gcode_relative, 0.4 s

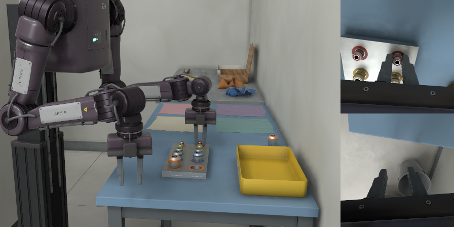R 342 -301 74, 0 1 -100, 93 37 0, 35. L 433 188 37, 0 0 -100, 98 17 0, 16. Base. Camera 698 -1256 493, -25 94 -23, 97 25 0

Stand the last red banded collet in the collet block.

T2 G91 G1 X-0.2 Y-0.5 Z-1.7 A0.0 B0.0 C0.0 S30.6
